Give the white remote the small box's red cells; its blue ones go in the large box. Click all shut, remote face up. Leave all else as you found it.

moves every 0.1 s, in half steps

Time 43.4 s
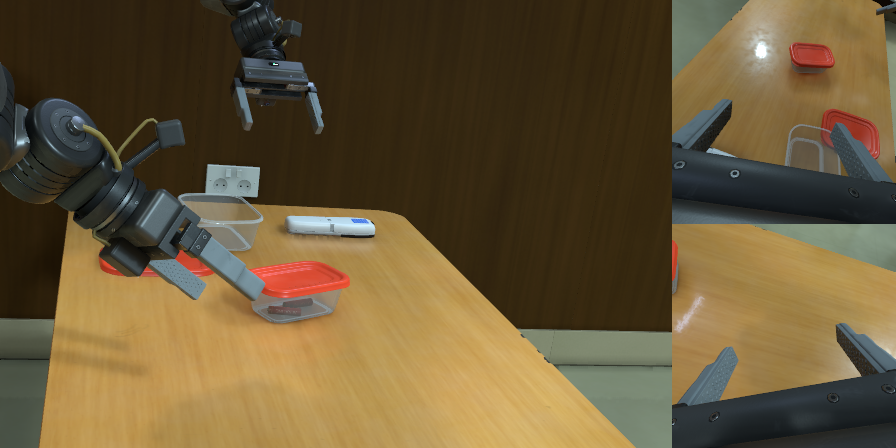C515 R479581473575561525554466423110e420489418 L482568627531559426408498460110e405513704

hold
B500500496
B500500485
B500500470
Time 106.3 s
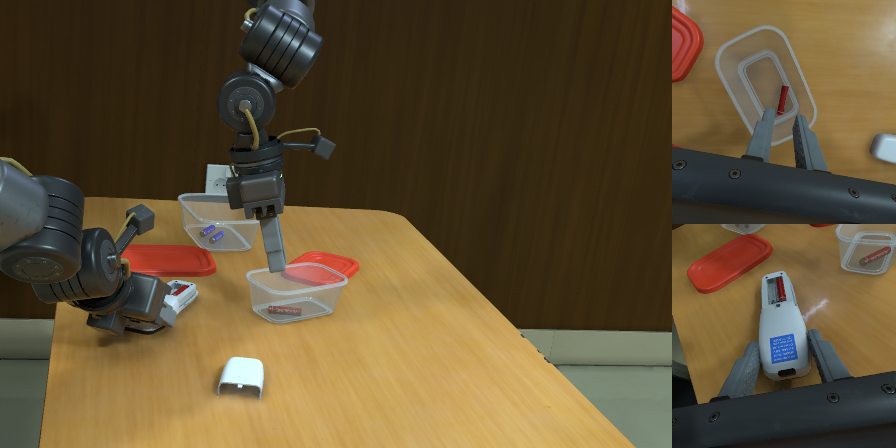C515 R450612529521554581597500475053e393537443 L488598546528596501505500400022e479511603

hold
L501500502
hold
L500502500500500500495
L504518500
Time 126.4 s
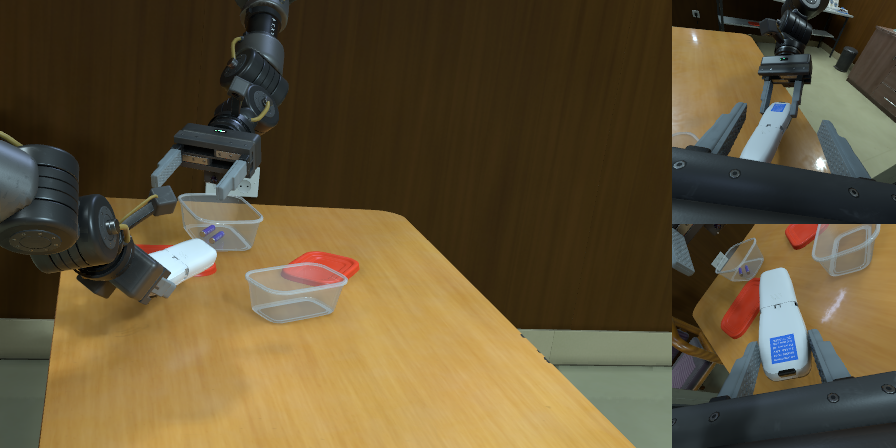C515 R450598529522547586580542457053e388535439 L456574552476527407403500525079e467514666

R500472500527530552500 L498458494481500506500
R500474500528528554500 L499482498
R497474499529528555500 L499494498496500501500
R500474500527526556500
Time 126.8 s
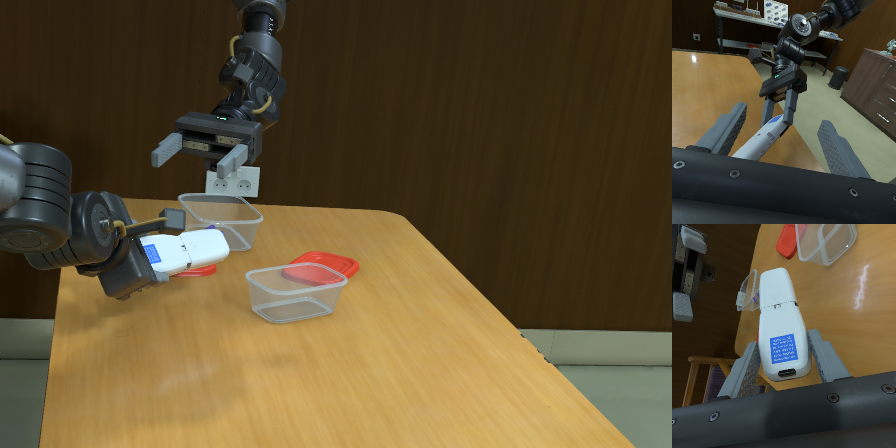C515 R450593529523539589547576455053e384537439 L456569551475518405403500525079e466515668

R500476500527522556500
R500474500529522555500
R500474500529520555500
R500474500527520556500
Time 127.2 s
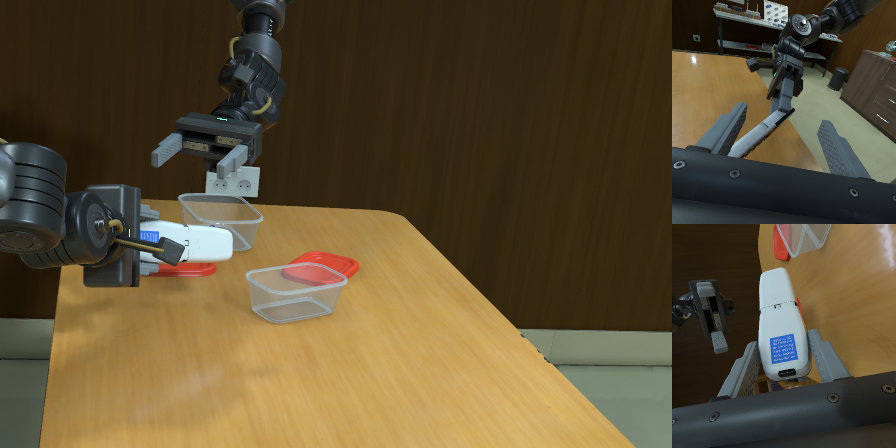C515 R450587529524530592506594467053e381538440 L456569551475518405403500525079e466515667

R500474500527518558500e483514511
R499474498527518558500 Le507496495
R500474500527516558500
R500474500527514558500
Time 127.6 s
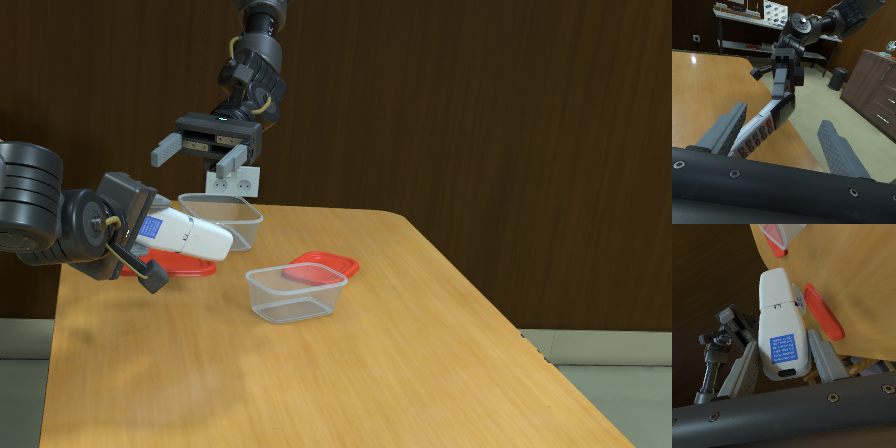C515 R450582529525523594463592487053e378540443 L456569551475518405403500525079e467514667

R500474500530512559500
R499474498530512559500
R499474498528510560500
R497476499528508560500
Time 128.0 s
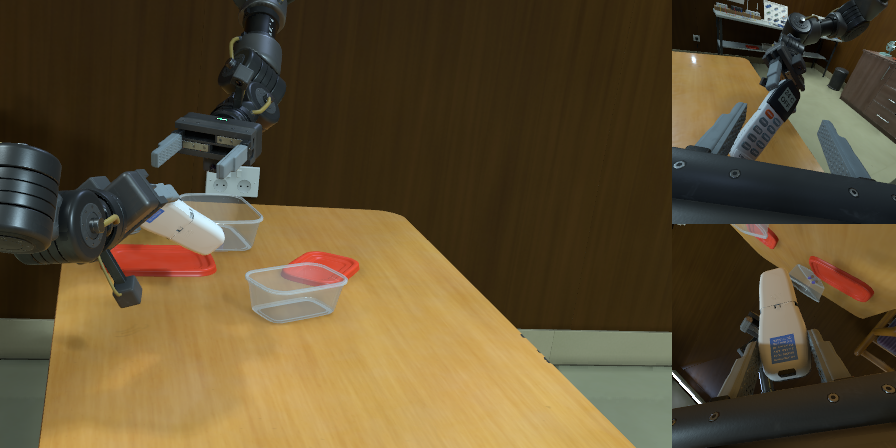C515 R450577528525514596427568509053e376542445 L455569551475518405403500525079e467515667

R500474500528508560500
R500474500528506560500
R499474498527504558500
R499476498526504554500
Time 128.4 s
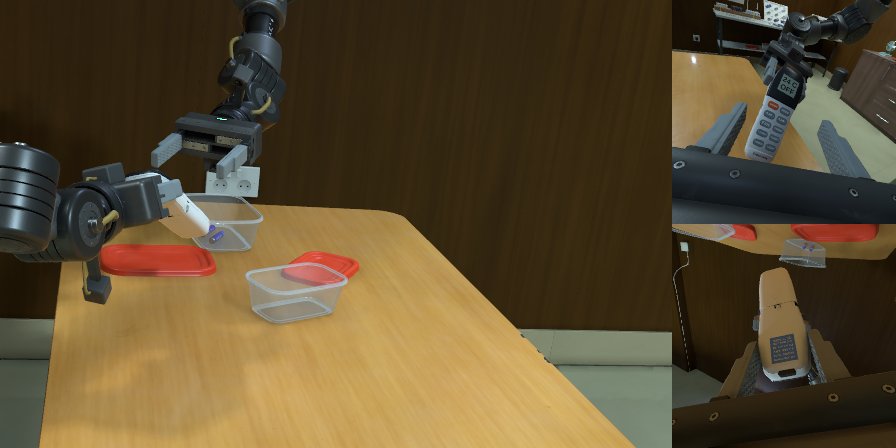C515 R449572528525506597407529522053e375544447 L455569551475518405403500525079e467515667

R500480500522502545500
R500484500518500534500
R500492500510500520500
R500496500506500509500
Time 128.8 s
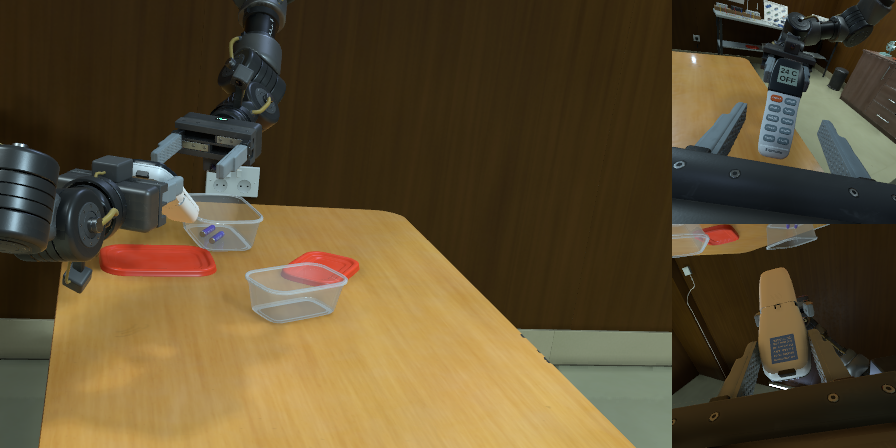C515 R450569528525500597403501525053e374545449 L455569551475518405403500525079e467515667

hold
hold
L497502488
L492506475
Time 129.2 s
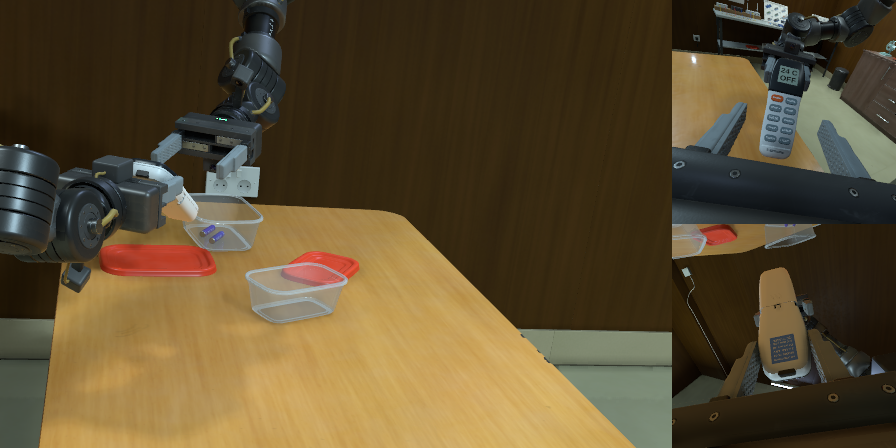C515 R449569528525500597403500525053e374545449 L455569550475518405403500525079e467515666

L487510456
R499500498 L486512443
L484510439
L486510443
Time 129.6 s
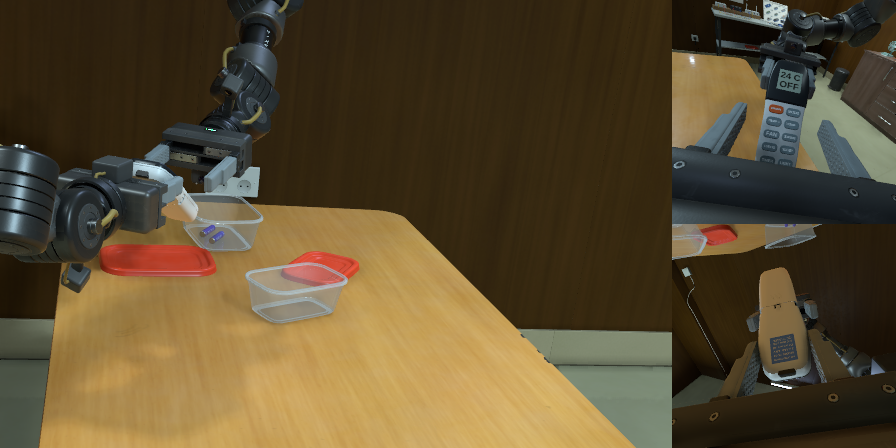C515 R449569528525500597403500525053e374545449 L453571540475517405403500525079e468520658

L489508457
L493506471
L495502487
hold
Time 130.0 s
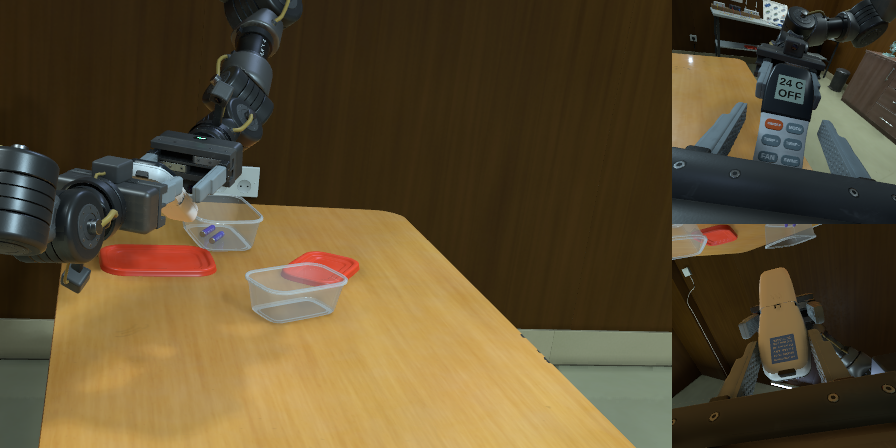C515 R449569528525500597403500525053e374545449 L451573533475518405403500525079e468523652

L500500500
L500500500500500500460
L500500500500500500460
L500500500500500500460
L500500500500500500460
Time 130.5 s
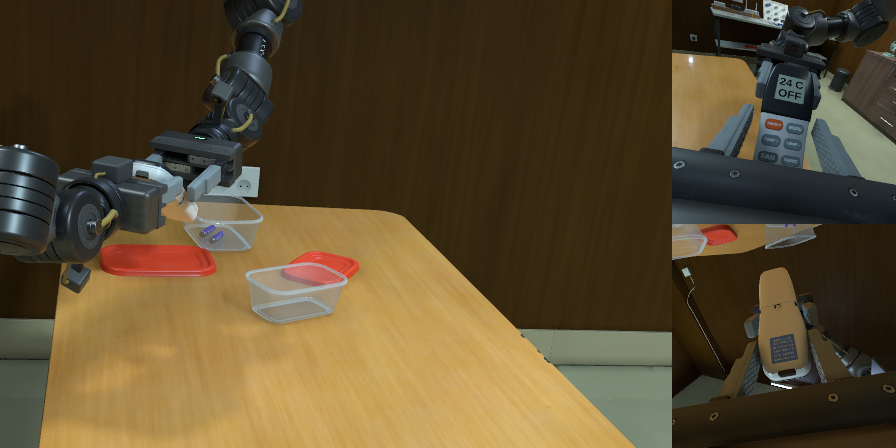C515 R449569528525500597403500525053e374545449 L451573533475518405403500525058e468523652

L500500500500500500460
L500500500500500500490
L500500500500500500490
L500500500500500500490
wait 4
R500500500500500500527
hold
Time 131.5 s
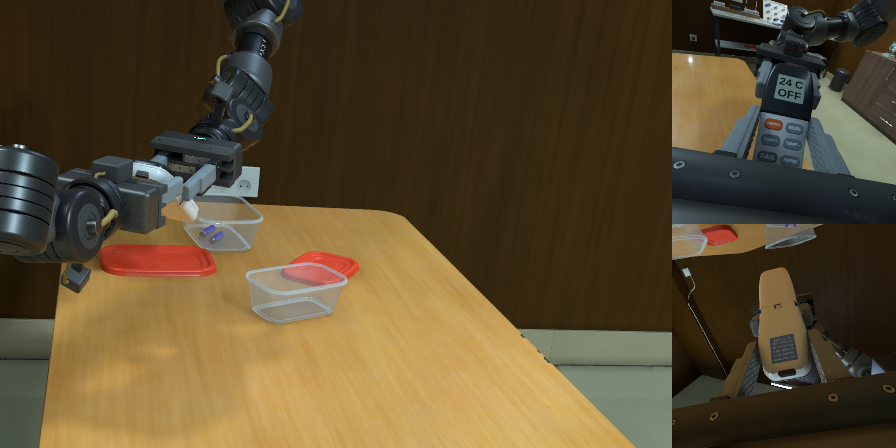C515 R449569528525500597403500525054e374545449 L451573533475518405403499525052e468523652

hold
hold
hold
hold
R496498491
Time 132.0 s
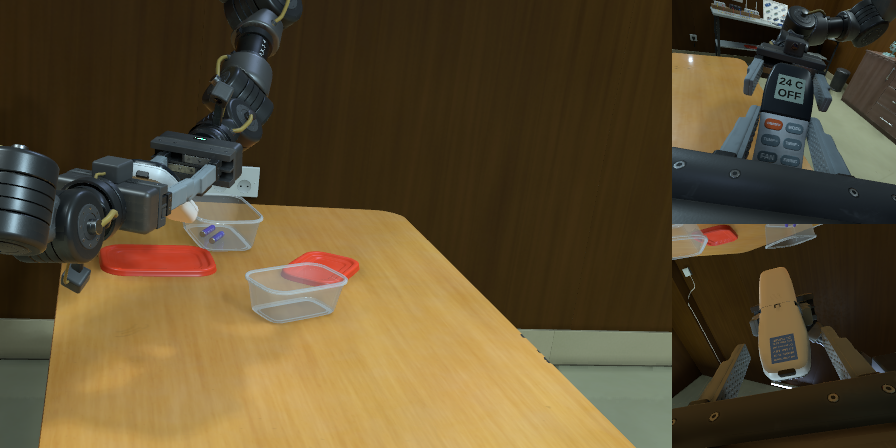C515 R449569528525500597403500525080e374545449 L451573533475518405403499525052e468523652

R492498475
R486500449499500498500
R480504424496500495500
R483508436491498482494 L504500509504498500500
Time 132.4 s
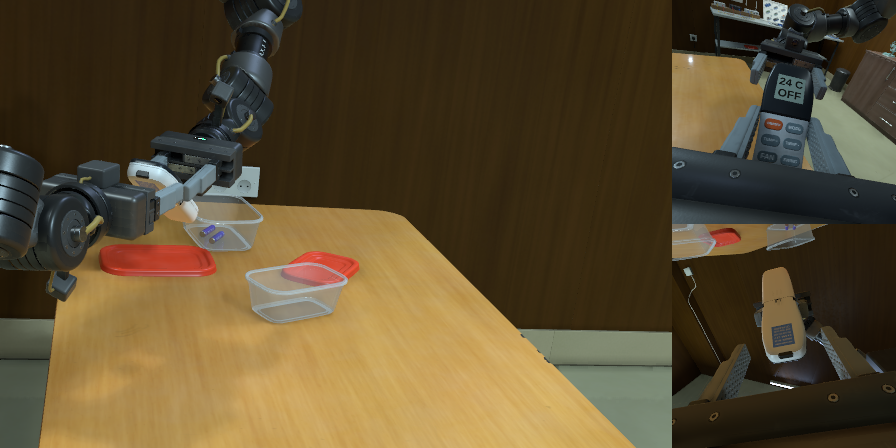C515 R447569519525501597403502525080e371542443 L451573533475518405403499525052e468523652

R494514481481496462500 L512502525513494506500
R507520527472492446489 L526504548525488514500
R512522547470490441500 L539506575538480519500
R512522551470486441495 L546508594545472521500
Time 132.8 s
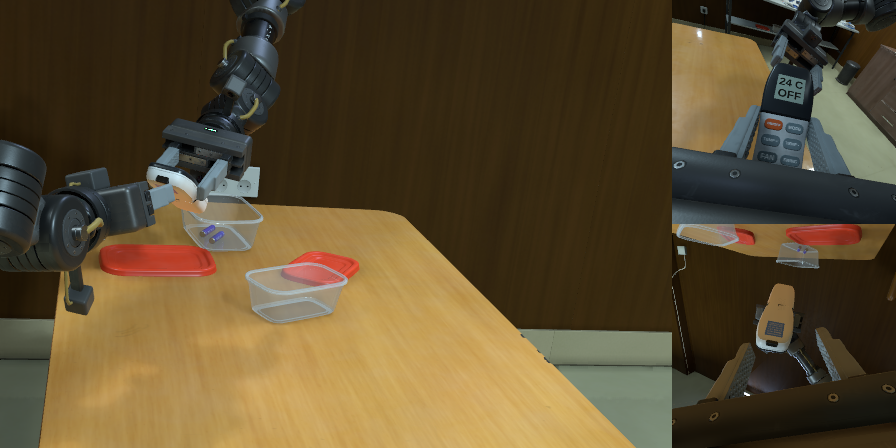C515 R447572518522508597407532519069e375539441 L454573540480528406402490518052e469517660

R512522551472486440500 L551508602548466522500e504432574
R512522551473484442495 L554508603548460522500e501432568
R511524549474482441500 L555508605545456521500e497436562
R513522549474480441495 L556508607543452517500e492442555
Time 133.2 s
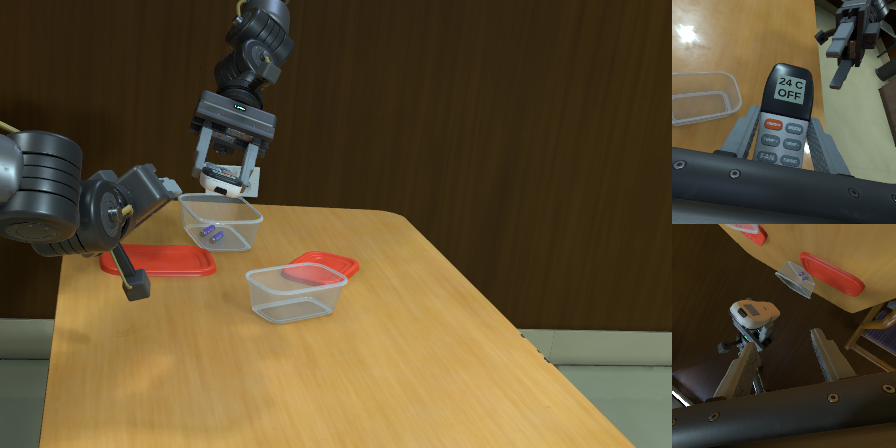C515 R450577530517520597432573497059e383540443 L467576564499560420406473481052e468504675

R514522551474478441500 L556508609540450514500e489446548
R512524551474476441494 L557506611539446512500e489450543
R511524549477474442500 L555506611536444509500e489456537
R513522549480472444495 L554506610530442505500e487464531
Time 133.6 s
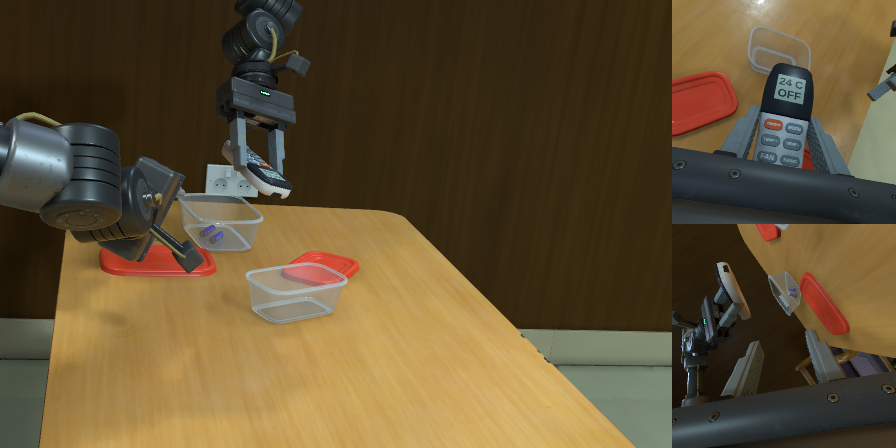C515 R452582541511530595470592474048e392540447 L478577586519579442423475442052e466493684

R514520551480470444500 L557510611527440498500
R511524549480468444495 L557518611523440493500
R511522549482468445500 L556526609520440490500
R513522549485466446496 L553536606517440489500
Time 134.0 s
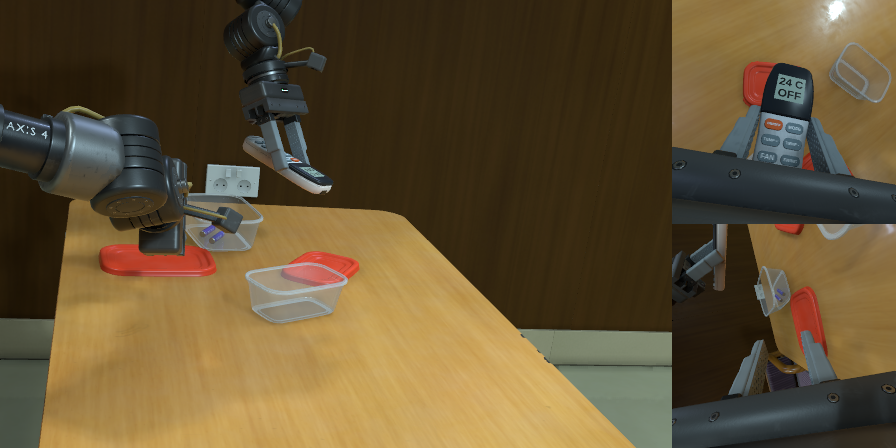C515 R455587551504540592515590460038e404539453 L490580609541586468454489412052e461490690

R511522549487462445500 L549548601514442486500e485520506
R511522549487460447497 L549558595510446483500
R511522549488460449500 L544566590510452481500
R514522551490460448500 L542572589506454478500
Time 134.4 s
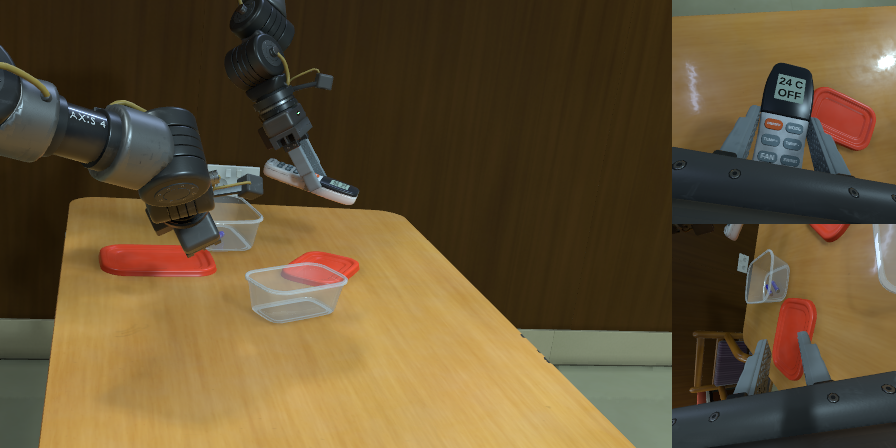C515 R457592562496548588559572464031e416537462 L500591629557582494490500400051e458496691

R513522549490460448500 L540570585505456474500
R511522549492456447497 L536570580502460473500
R510522548493456451500 L533564567501468476500e500558461
R512520547494454453500 L523558547502476482500
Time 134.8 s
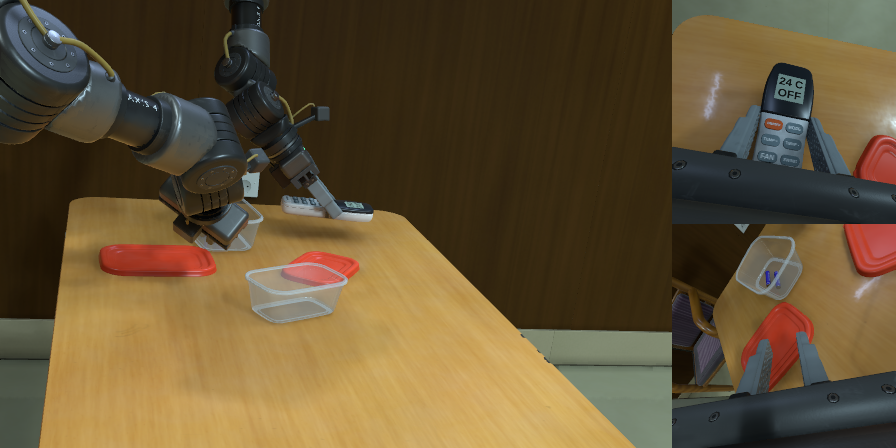C515 R460596572488555582589543484028e428532473 L507605645569571513519501402051e456508686

R512520547494454453500 L511546522
R512520547497454454500 L502532506500496496500
R508518546500454457500
R509516539501460465500
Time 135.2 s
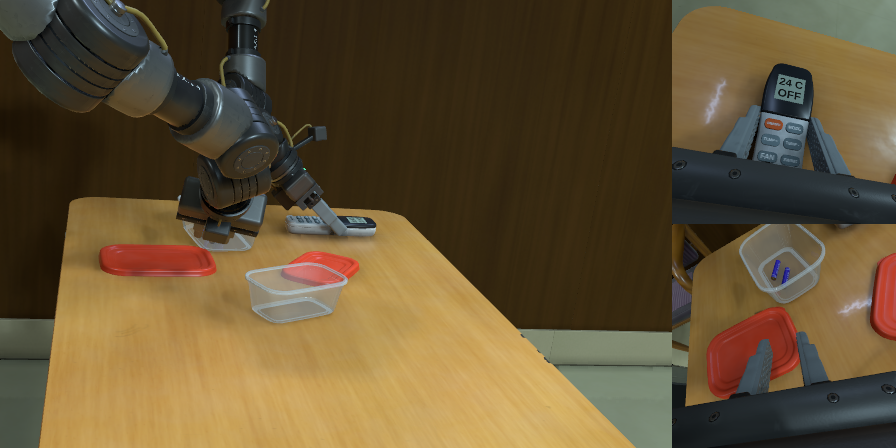C515 R462601582481562576598512515028e438525489 L509612648571568518524500403052e456513682

R507512527499470477500
R503506514499484486500
R501502504500494494500
R500500500
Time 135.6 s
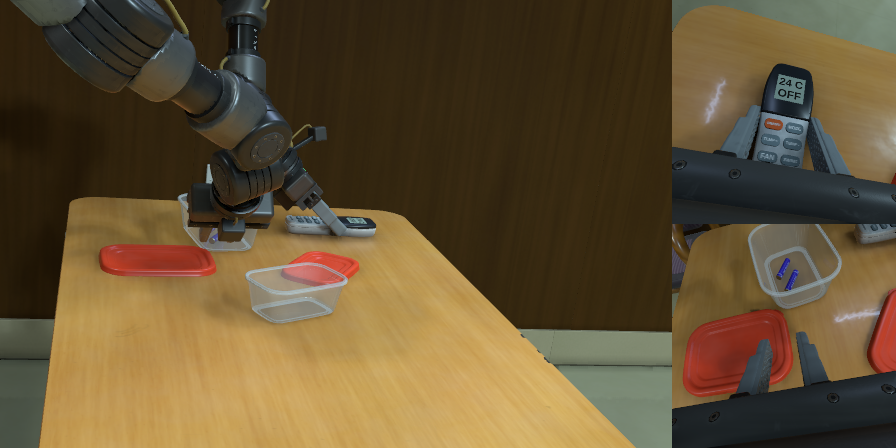C515 R463602586478564573596500529028e441522497 L509612648571568518524500403052e456513682

R500500500500500500500
hold
R499504507 L500500500500500500524
R495508519
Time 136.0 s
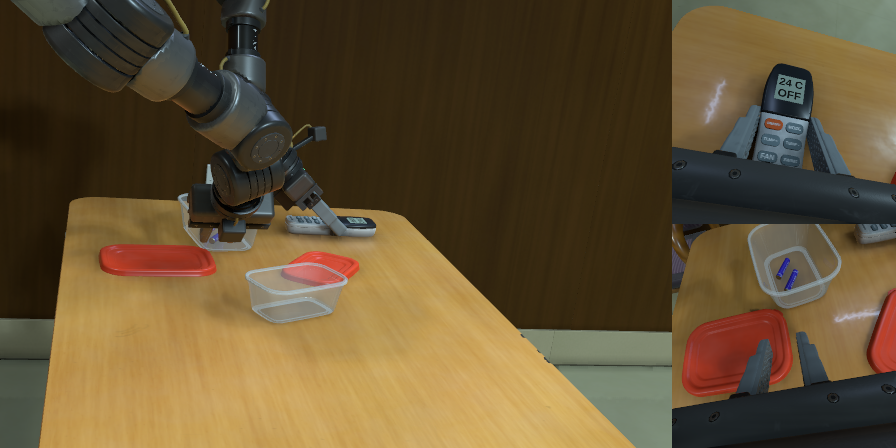C515 R463602586478564573596500529028e441522497 L509612648571568518524500403052e456513682

R488520530
R487534537e494506554
R490542530e492504557 L496492500
R496538517e493504546 L488476498
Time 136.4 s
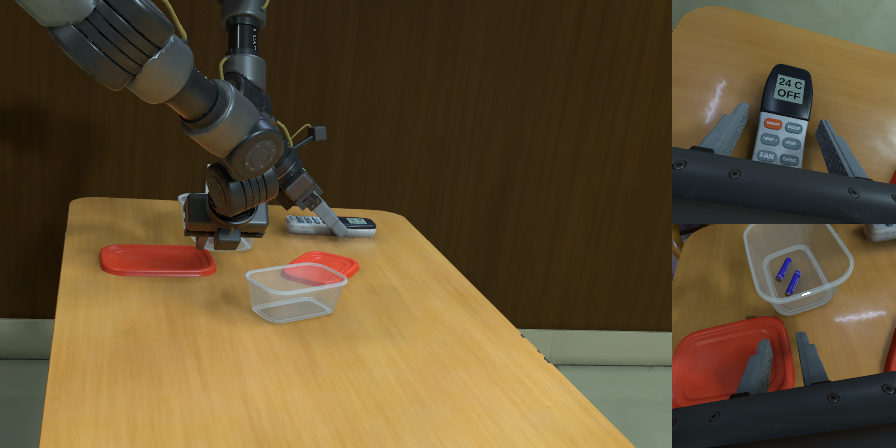C515 R461609593478564573596500529028e440523507 L508612648571568518524500403076e456513682

R500526504500500500495e491506527 L485462489503508507504
R499512498e496504510 L484458476509520516500
Re498502501 L489468466514534525505
R499502498499500498495 L494486459516546530500
